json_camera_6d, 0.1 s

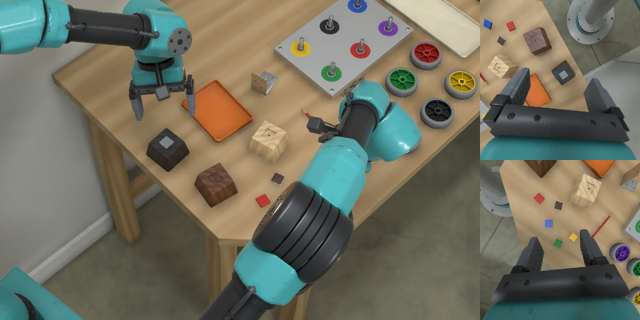R 175 -3 1532, -49 24 84, 7 -95 31, 64. L -147 -102 1538, 11 80 59, -99 8 7, 94. Camera 1461, 1 -52 -86
{"right": {"position": [0.175, -0.003, 1.532], "rotation": [-0.868, -0.211, -0.449, 0.071, -0.949, 0.308], "gripper": 0.064}, "left": {"position": [-0.147, -0.102, 1.538], "rotation": [-0.012, 0.593, -0.805, -0.994, 0.079, 0.073], "gripper": 0.094}}

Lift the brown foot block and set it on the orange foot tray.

{"right": {"position": [0.177, -0.005, 1.553], "rotation": [-0.819, -0.347, -0.456, 0.217, -0.924, 0.315], "gripper": 0.061}, "left": {"position": [-0.132, -0.083, 1.550], "rotation": [0.075, 0.534, -0.842, -0.986, 0.165, 0.017], "gripper": 0.094}}
